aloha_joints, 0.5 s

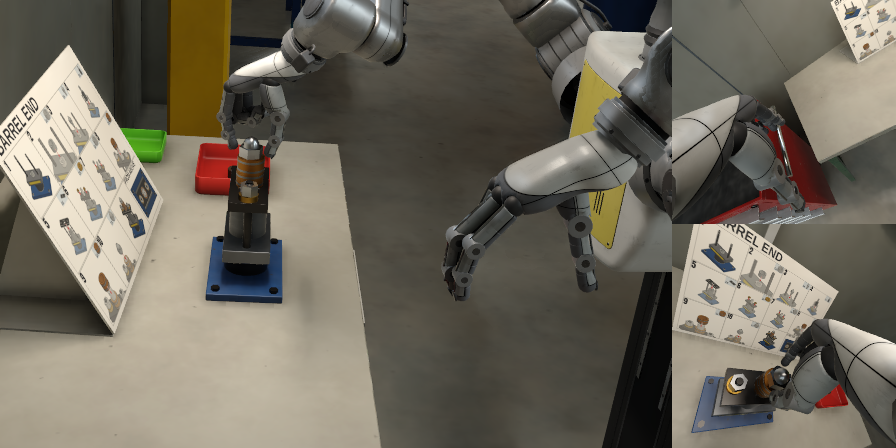R joints 130 39 -114 114 89 -71 126, 623 -40 208, 0 -1 -100, 85 -52 0, 25, tips 14 22 134, 17 80 136, 6 46 79, -11 43 71. L joints -8 88 54 123 95 -98 30, 417 531 319, 0 0 -100, -100 0 0, 104, tips 9 10 133, 25 -112 135, 7 -113 135, -11 -113 131. Torso joints 589. Base. Camera 725 1292 750, -16 -88 -44, -99 13 8
[-0.131, 1.530, 0.943, 2.144, 1.661, -1.718, 0.521, 1.00, 0.009, 0.010, 0.133, 0.025, -0.112, 0.135, 0.007, -0.113, 0.135, -0.011, -0.113, 0.131, 2.272, 0.683, -1.995, 1.996, 1.558, -1.247, 2.198, 0.24, 0.014, 0.022, 0.134, 0.017, 0.080, 0.136, 0.006, 0.046, 0.079, -0.011, 0.043, 0.071, 0.589, 0.000, 0.000, 0.000]

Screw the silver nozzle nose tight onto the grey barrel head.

[-0.131, 1.529, 0.944, 2.144, 1.661, -1.718, 0.521, 1.00, 0.009, 0.010, 0.133, 0.025, -0.112, 0.135, 0.007, -0.113, 0.135, -0.011, -0.113, 0.131, 2.282, 0.688, -1.984, 1.986, 1.575, -1.257, 2.179, 0.23, 0.014, 0.022, 0.134, 0.017, 0.080, 0.136, 0.006, 0.047, 0.080, -0.011, 0.044, 0.071, 0.589, 0.000, 0.000, 0.000]
